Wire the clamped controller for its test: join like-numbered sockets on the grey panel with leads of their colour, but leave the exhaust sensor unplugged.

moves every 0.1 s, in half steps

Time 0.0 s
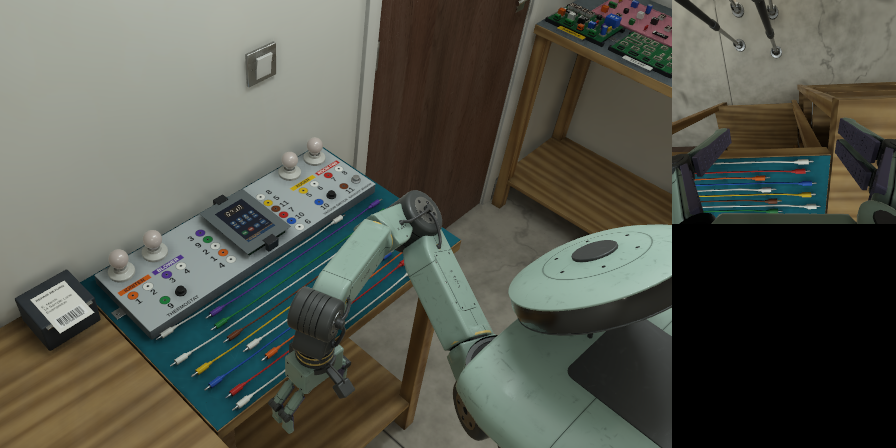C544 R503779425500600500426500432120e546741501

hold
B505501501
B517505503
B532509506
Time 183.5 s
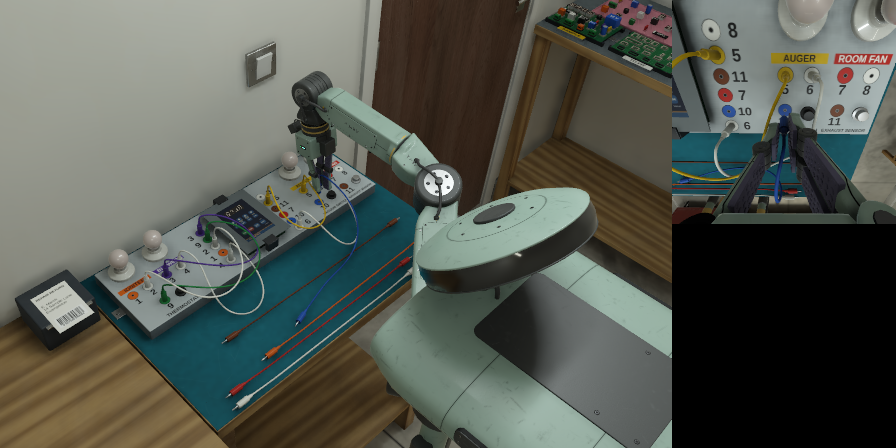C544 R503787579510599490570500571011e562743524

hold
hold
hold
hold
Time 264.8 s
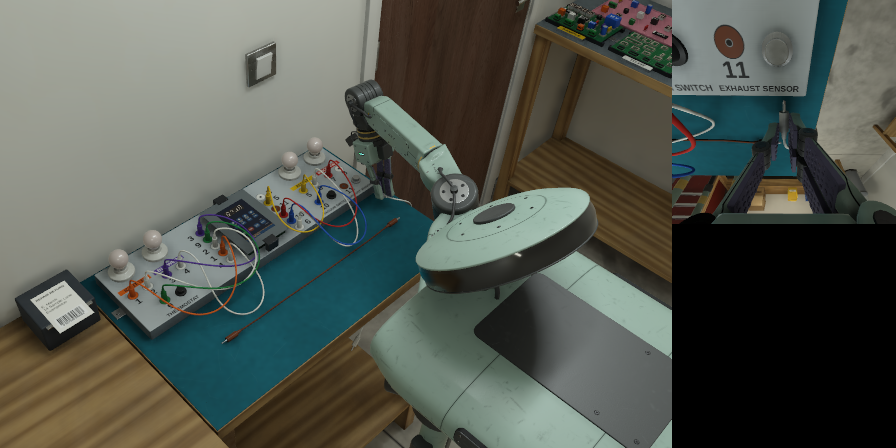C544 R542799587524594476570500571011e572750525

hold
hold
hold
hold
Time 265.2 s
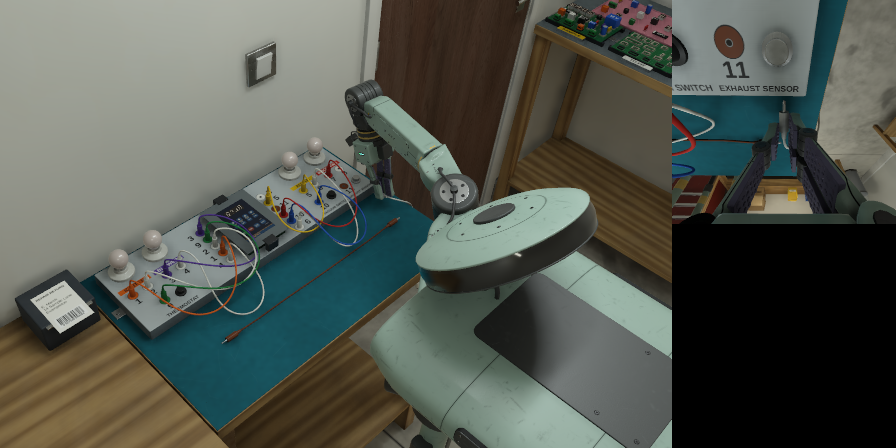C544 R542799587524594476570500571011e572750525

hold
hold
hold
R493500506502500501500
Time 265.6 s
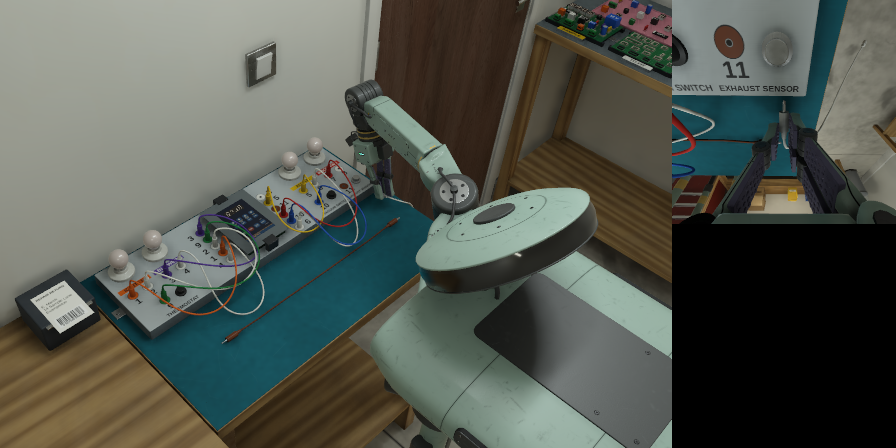C544 R542799588524594476570500571011e572750525

R488498512505500504500
R489494511511500511500
R494488508516500518500
R492486508523500523500
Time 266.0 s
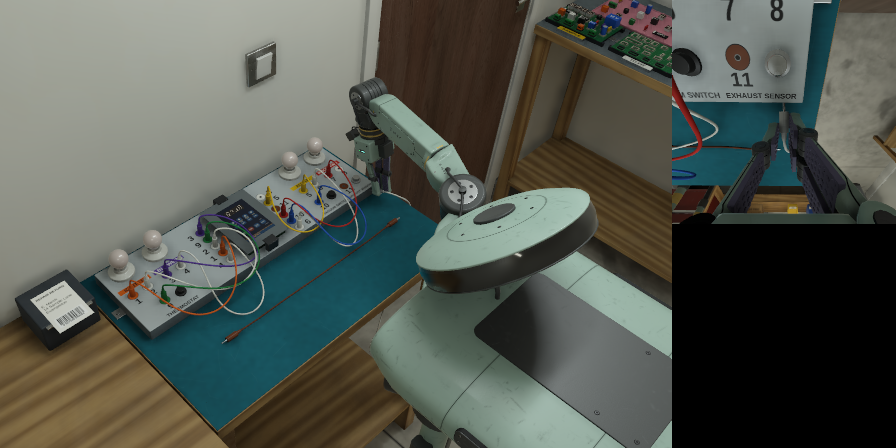C544 R540797590516598485570500571012e576749523

R491488507524502525497
R491490507524500525507
R490490509522500524500
R490494509520500524500
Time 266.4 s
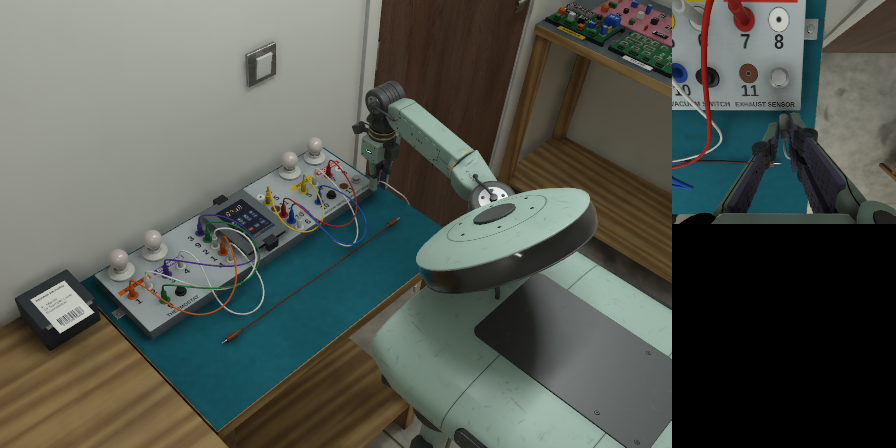C544 R538795591498600502570500571012e589748518

R492496510518500520500
R495498507514500514500
R496498505509500510490
R497486501
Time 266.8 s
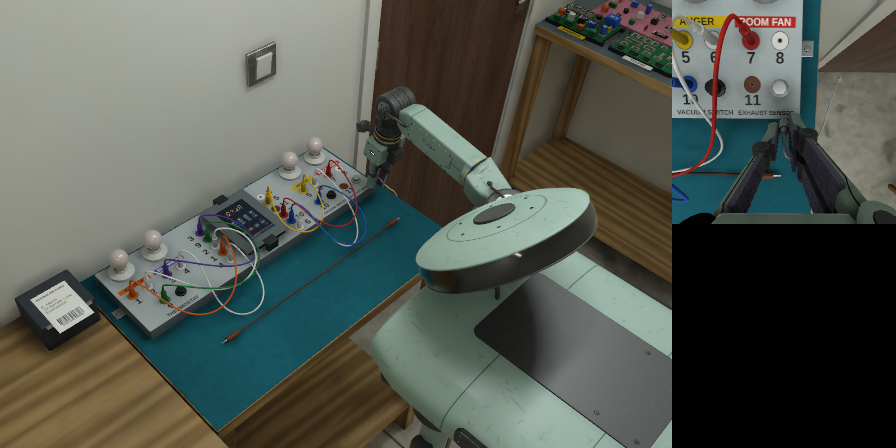C544 R537795593489599511570500571011e596749514

R500468500
R499438502
R490420509
R466432529498500495500
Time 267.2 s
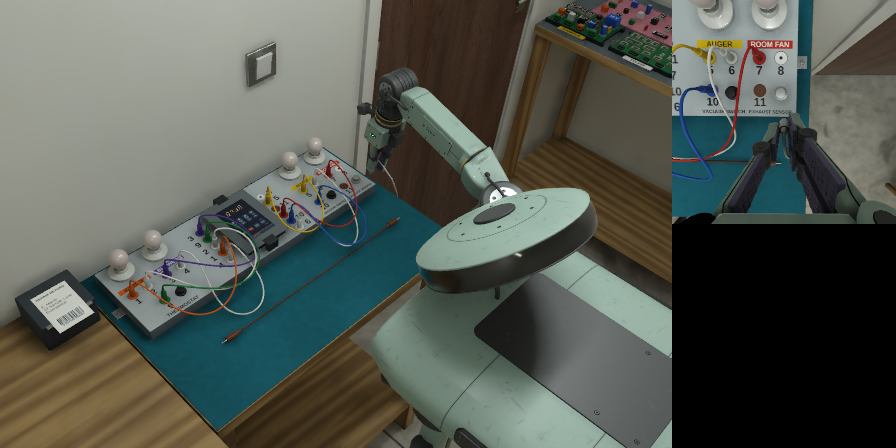C544 R535781594488599511570500571011e593744514

R442460552494500493500
R430488560493500491500
R429504561495500491500
R443522550497500492500
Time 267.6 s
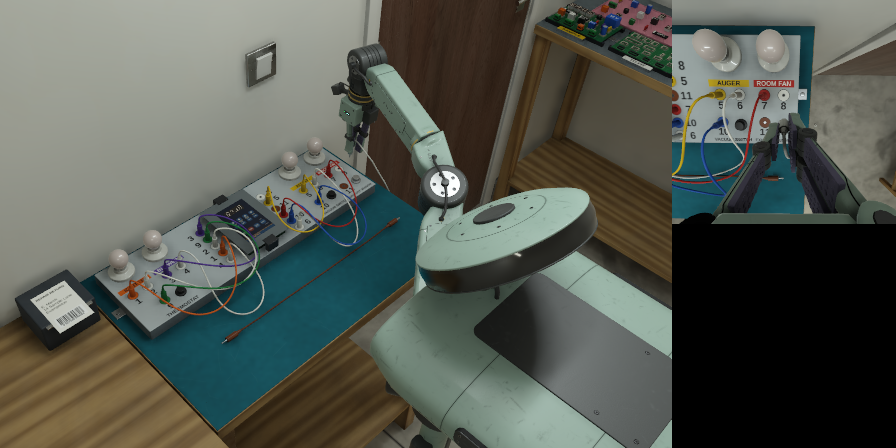C544 R521779606493600505570501571011e565743524

R454542537498500495500
R472548525500500496500
R488540512
R498522504
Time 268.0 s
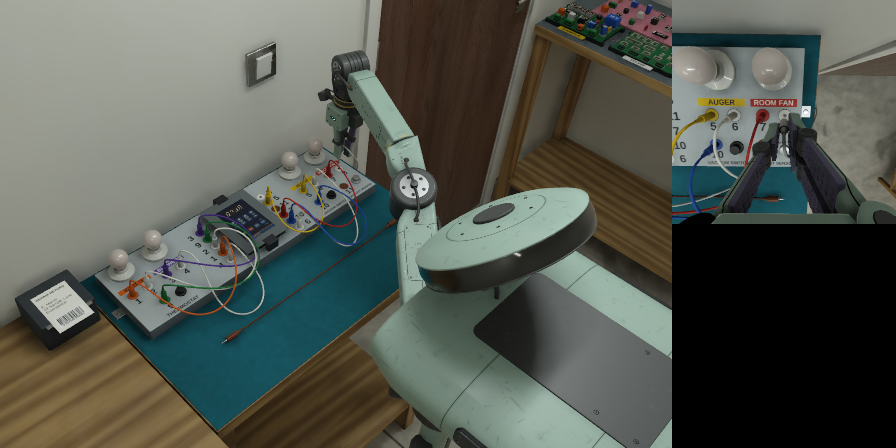C544 R516787611496600504570500571011e550749527

hold
R500502500
hold
hold
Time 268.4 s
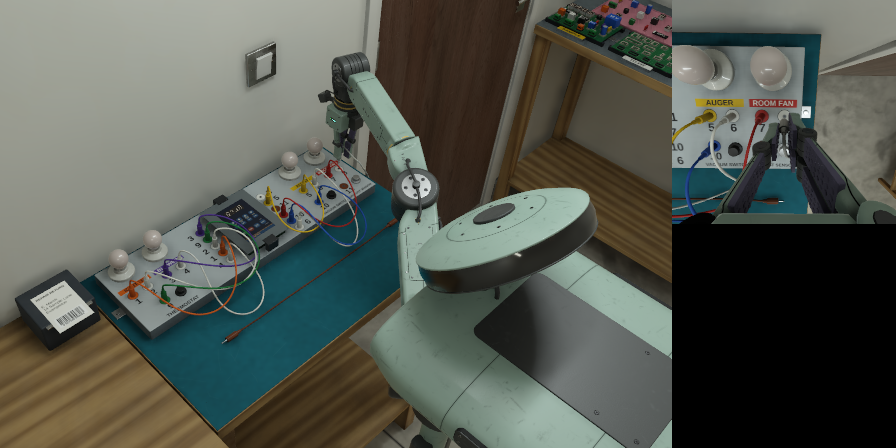C544 R516788611496600504570500571011e552749527

hold
hold
hold
hold
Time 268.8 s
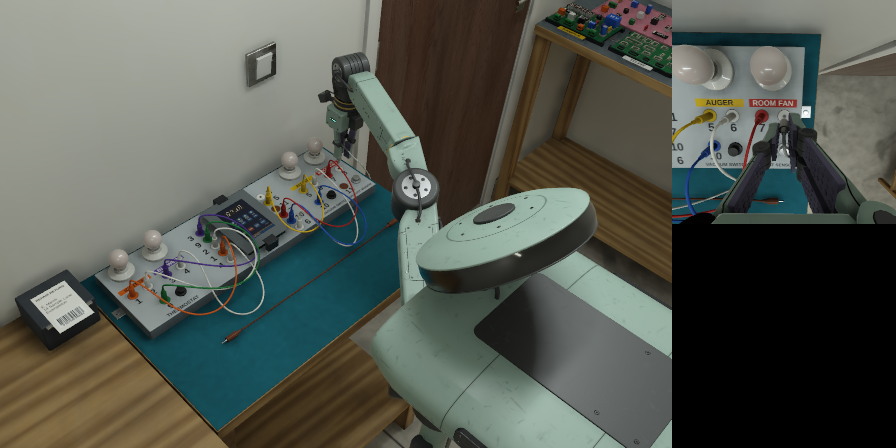C544 R516788611496600504570500571011e551749527

hold
hold
hold
hold
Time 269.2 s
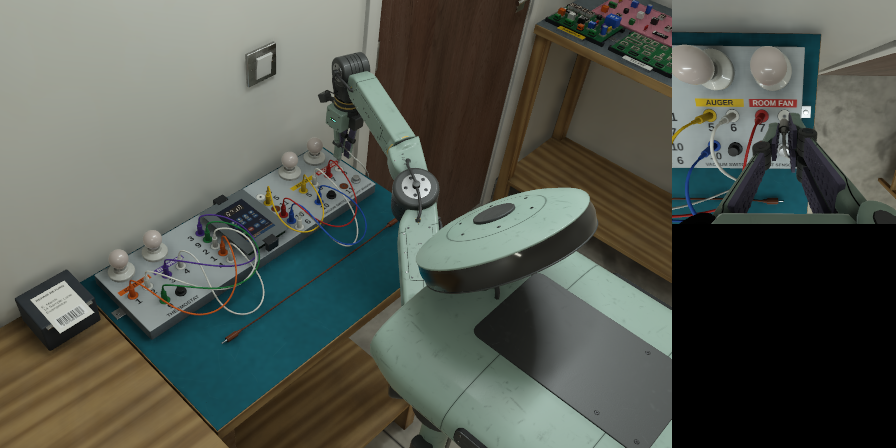C544 R516788611496600504570500571011e551749527

hold
hold
hold
hold
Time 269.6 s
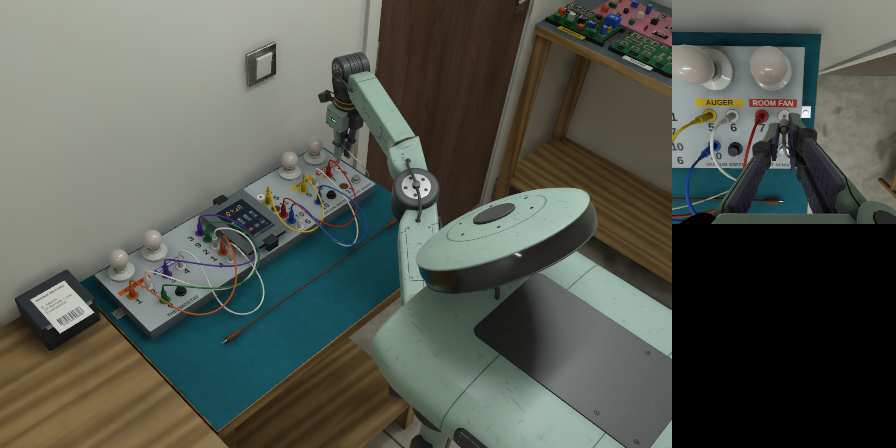C544 R516788611496600504570500571011e551749527

hold
hold
hold
hold
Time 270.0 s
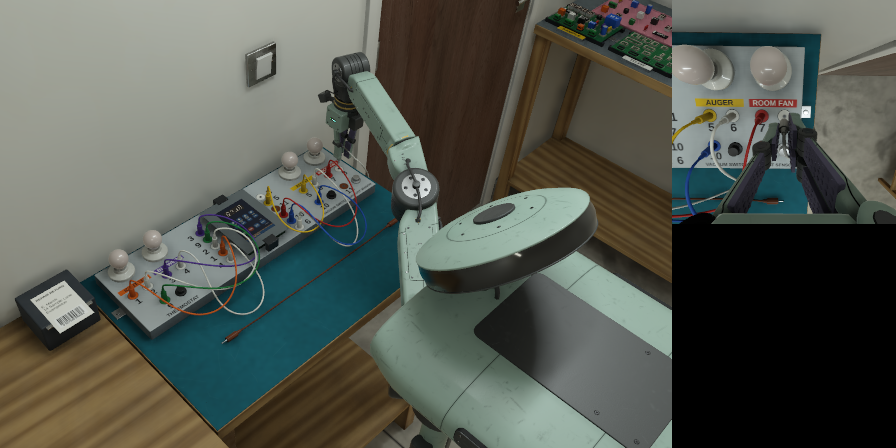C544 R516788611496600504570500571011e551749527

hold
hold
hold
hold
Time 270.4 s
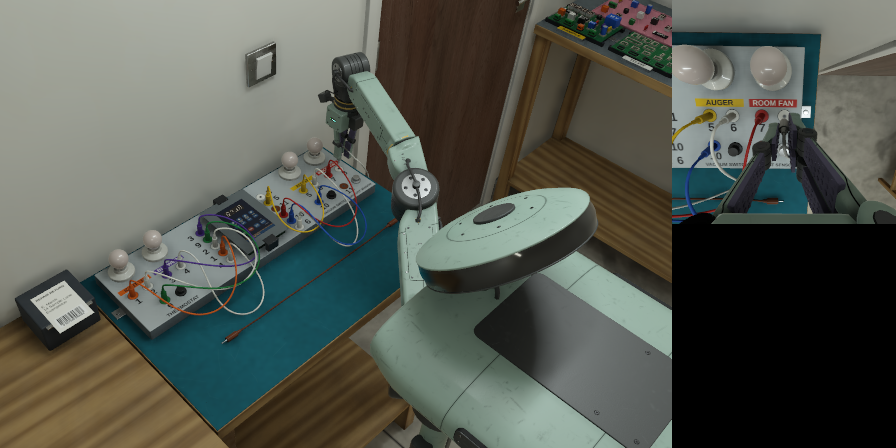C544 R516788611496600504570500571011e551749527

hold
hold
hold
hold
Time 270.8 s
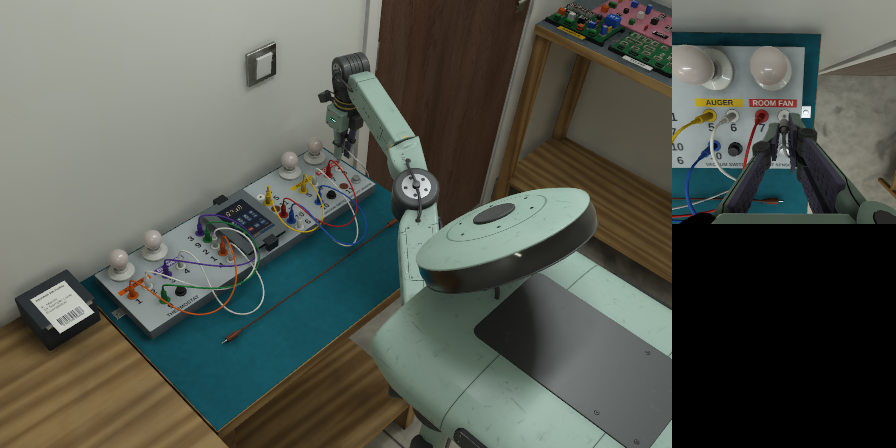C544 R516788611496600504570500571011e551749527

hold
hold
hold
hold
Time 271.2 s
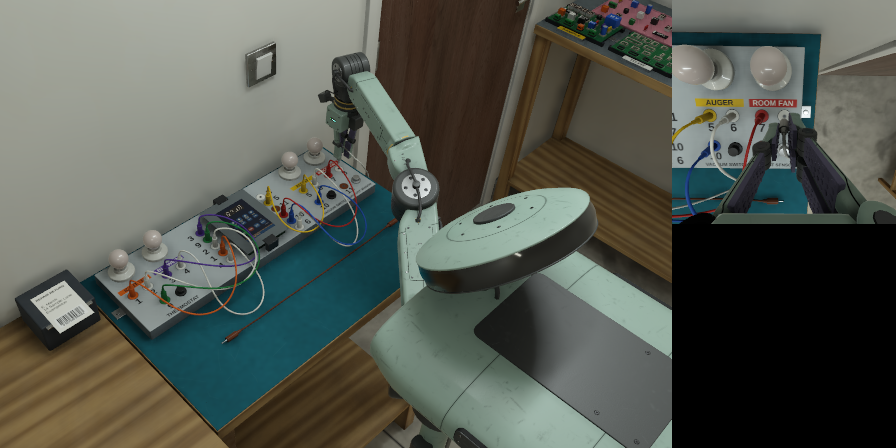C544 R516788611496600504570500571011e551749527

hold
hold
R500510500496500498500
R500518500495500496500
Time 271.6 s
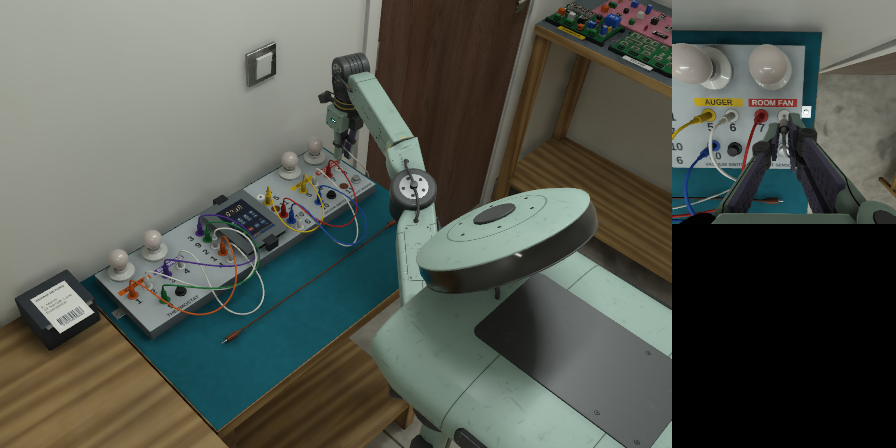C544 R516789611497600503570501571011e550750527

R499520502
R501516503
R502512501
R500510500
